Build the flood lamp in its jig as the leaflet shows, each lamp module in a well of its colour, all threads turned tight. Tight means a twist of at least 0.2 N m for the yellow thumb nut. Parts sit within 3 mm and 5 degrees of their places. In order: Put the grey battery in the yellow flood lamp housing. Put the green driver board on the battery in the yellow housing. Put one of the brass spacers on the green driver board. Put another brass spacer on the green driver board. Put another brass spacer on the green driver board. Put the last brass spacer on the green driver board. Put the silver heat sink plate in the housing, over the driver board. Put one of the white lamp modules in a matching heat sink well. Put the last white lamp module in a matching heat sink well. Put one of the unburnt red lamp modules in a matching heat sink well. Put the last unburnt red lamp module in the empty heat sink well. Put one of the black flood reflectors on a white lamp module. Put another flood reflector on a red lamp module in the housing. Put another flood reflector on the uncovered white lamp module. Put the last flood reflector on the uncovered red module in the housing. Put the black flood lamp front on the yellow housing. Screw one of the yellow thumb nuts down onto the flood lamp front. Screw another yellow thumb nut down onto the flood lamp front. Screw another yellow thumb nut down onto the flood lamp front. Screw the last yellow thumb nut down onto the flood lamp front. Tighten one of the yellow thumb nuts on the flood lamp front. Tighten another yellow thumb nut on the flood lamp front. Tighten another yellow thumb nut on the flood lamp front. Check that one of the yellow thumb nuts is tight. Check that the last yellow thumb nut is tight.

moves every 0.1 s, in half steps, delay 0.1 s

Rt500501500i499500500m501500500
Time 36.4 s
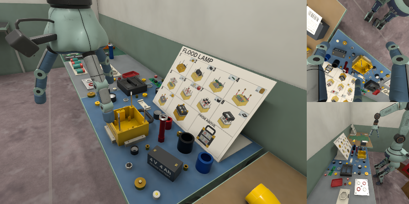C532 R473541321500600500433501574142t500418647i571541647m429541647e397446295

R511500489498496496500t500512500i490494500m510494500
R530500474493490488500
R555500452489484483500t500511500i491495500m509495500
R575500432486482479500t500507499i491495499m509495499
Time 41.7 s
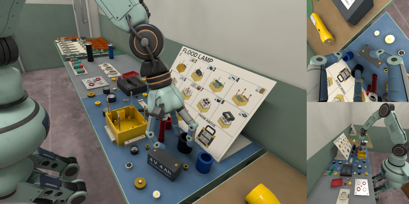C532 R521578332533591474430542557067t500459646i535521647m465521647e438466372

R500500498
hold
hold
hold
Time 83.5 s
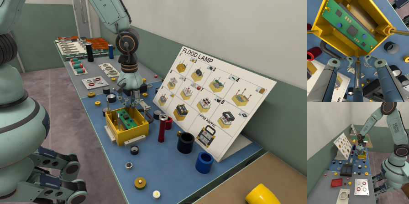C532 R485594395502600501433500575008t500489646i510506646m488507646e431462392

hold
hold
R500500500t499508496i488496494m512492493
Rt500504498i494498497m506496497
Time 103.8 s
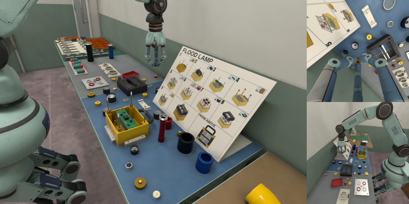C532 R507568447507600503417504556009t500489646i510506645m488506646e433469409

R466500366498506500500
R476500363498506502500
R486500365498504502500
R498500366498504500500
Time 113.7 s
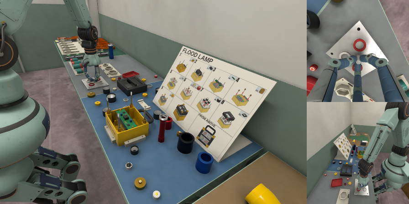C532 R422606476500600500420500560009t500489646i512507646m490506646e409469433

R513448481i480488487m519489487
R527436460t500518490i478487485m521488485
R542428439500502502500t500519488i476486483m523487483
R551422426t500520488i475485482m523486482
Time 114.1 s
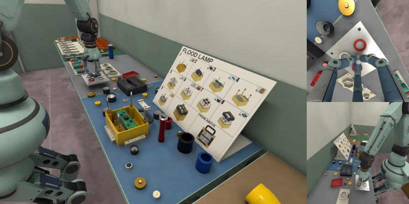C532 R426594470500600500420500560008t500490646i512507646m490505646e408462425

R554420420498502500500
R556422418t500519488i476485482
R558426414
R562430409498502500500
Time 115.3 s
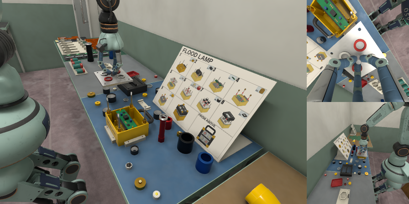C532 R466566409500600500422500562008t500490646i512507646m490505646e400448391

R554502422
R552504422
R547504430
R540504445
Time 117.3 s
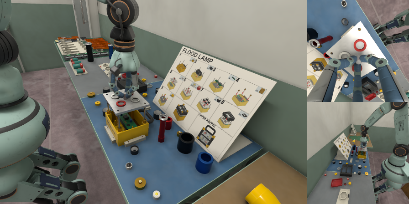C532 R482572377499600498421500561008t500490646i512507646m490505645e416453386

R500506500
hold
hold
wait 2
R500512500
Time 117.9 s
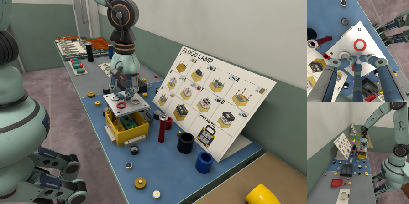C532 R482573377499600498421500561008t500489646i512506646m490505645e418454386

R500528500
R500536500
R500534500
R498534500
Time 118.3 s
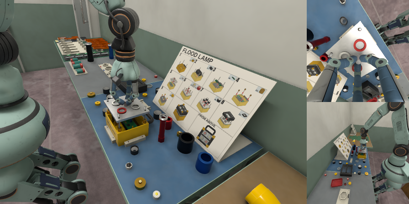C532 R482580377499600498421500561008t500489646i512506646m490505645e421455386

R500532500
R500526500
R500516500
R498506500
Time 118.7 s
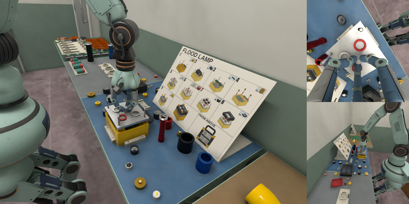C532 R482587377499600498421500561008t500489646i512506646m490505645e426458385

hold
R500500500t499520488i476483481
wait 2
Rt500516491i481486487m518489487
Rt500506497i493495496m507496496
Rt500499500i501500500m499500500
R500494500t500497500i503502500m497502500
R502476496500502500500t500495500i504502500m496502500
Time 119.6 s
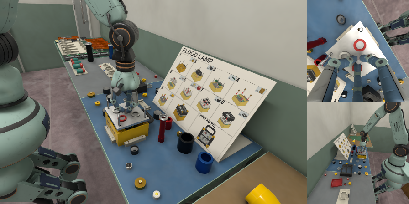C532 R482587377499600498421500561010t500488646i513507646m489505646e426458385

R505456488t500490500i507504500m492505500
R515446463500506500500t500492500i505504500
R529444436502512500500i503502500m495504501
R544456411502514500500
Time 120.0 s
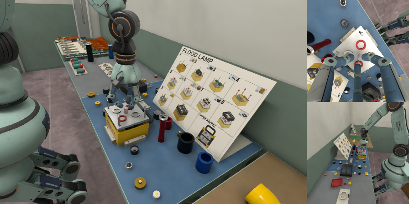C532 R484579374499600498422501563025t500479646i518510646m483509646e422456384

R550470392500514500500
R552486386500516500500
R554500384500516498500
R554522384500516498500
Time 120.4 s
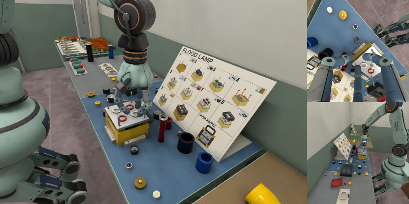C532 R494571351499600500430499571028t500478646i519511646m481511647e427459376

R550542390500516498500
R547566402498516498500
R540584415498516498500
R533590427500514498500
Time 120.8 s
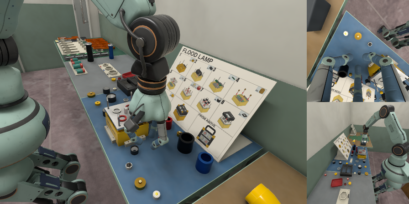C532 R504580327499600500439499579028t500478646i519511646m481511647e440470362

R528588440500512498500
R521576458498510498500
R513556479
R505528492
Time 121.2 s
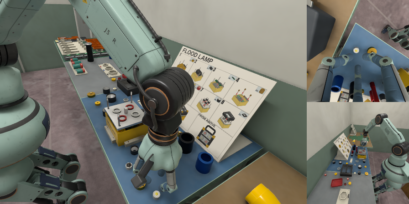C532 R510598314499600501447499585028t500478646i519511646m481511647e450485351

R500510498
hold
R500500502
hold
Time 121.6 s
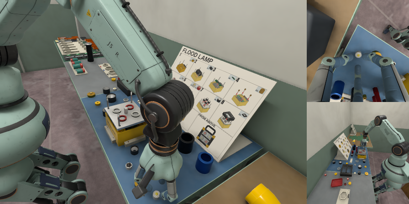C532 R511602313500600500447500585028t500478646i519511646m481511647e451488350

hold
hold
R498516500502502500500
R498532500
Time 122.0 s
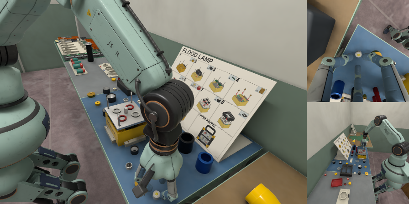C532 R511602313500600500447500585028t500478646i519511646m481511647e451488350

R498536500
R500528500
R500516500
hold
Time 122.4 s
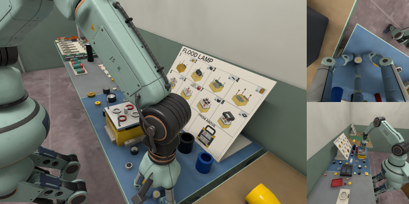C532 R510609313500600501448499585028t500478646i519511646m481511647e453491349

hold
hold
Rt500509500i492496500m504498500
hold
Rt500504500i496498500m504497500
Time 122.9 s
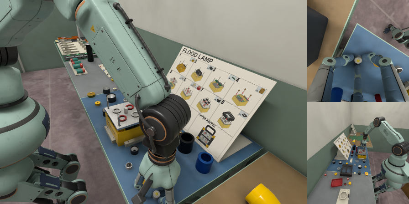C532 R510609313500600501448500585023t500482646i517509647m482511647e454492349

Rt500503500i496498500m504497500
Rt500502499i497498498m503498498
Rt500507497i492495496m507496496
Rt500507497i491494495m509496495
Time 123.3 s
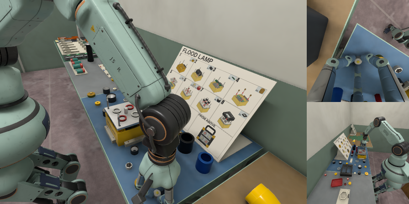C532 R510609313500600501448500585017t500485647i514508647m484509647e454492349

Rt500507497
R498490500i492495496
R498468502
R489446509500498500500m508495496
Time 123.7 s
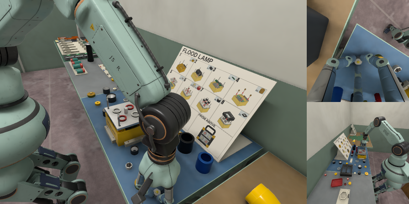C532 R510608313500600501448499585016t500486646i513507646m485509646e453491349

R473432520500494500500
R460420531500492500500
R449408540500490500500i491495495
R439406547500488502500t500507496i489495494m510494495
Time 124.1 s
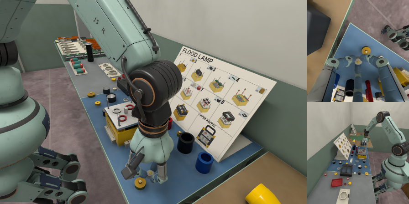C532 R504592318501600500444500583016t500486646i513507646m485509646e446479354

R434414551500488502500t500508496i488494494m511494495
R430438555500490502500t500509496i488494494m512493494
R428468557500490502500
R428490559500492502500
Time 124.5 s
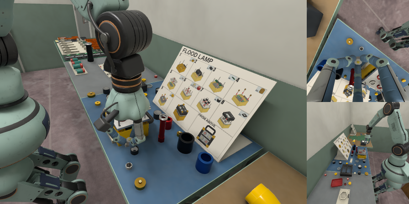C532 R489576329501600500437501578015t500486646i513507646m484509646e431462365

R428498557502494502500
R434500551
R449500540
R468500524t500505497i492495496m508496496
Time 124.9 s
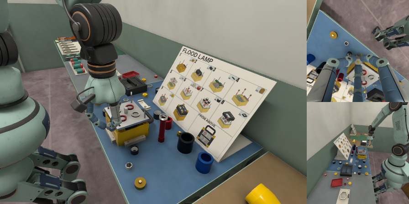C532 R474575341501600500435500576015t500486646i513508646m484509646e419455373

R487500511
R498500502
Ri492496496
hold
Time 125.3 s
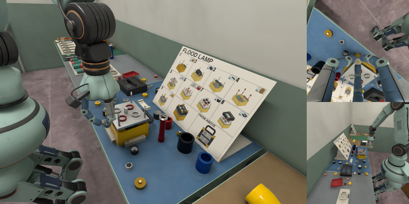C532 R472575344500600500435500576016t500486646i513507646m485509646e416453375

B500502500
B500507500
B500513500
B500520500
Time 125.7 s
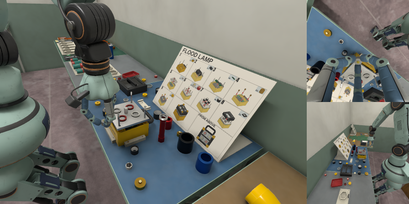C532 R471575345500600501435499576016t500486646i513507646m485509646e416453376

B500526500
B500531499
B500533499
B500532500
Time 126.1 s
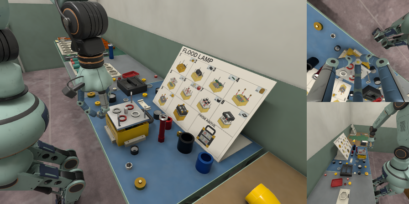C532 R464575355500600501435500576016t500486646i513507646m484509646e410453385

B500530500
B500527500
B500523500
B500517500
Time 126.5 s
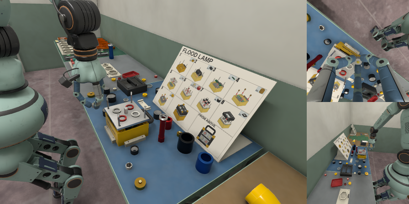C532 R458575366500600500435500576016t500486646i513507646m484509646e403453397

B500509500
hold
hold
hold
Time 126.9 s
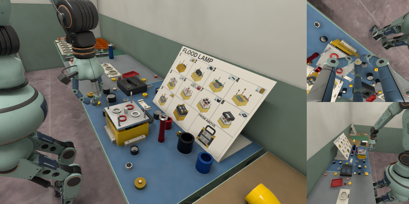C532 R456575369500600500435500576016t500486646i513507646m484509646e401453401

hold
hold
hold
hold
R519506511
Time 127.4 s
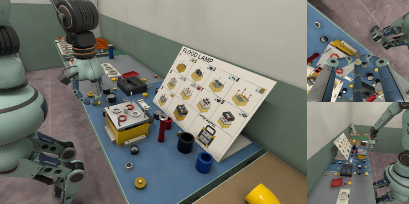C532 R456575369500600500435500576016t500486646i513507646m484509646e401453401

R538512523
R557516534
R565520539
R557518534t500506497i491496495
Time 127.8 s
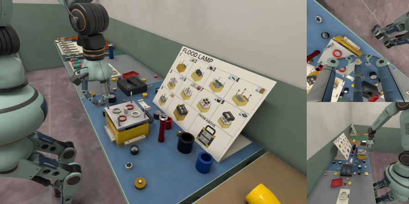C532 R463577373500600500435500576016t500486646i513507646m484509646e406456401

R542512525t500507497i489495495m510495496
R523506512i491496495m508495496
Rt500506498i492496496
Rm508496496
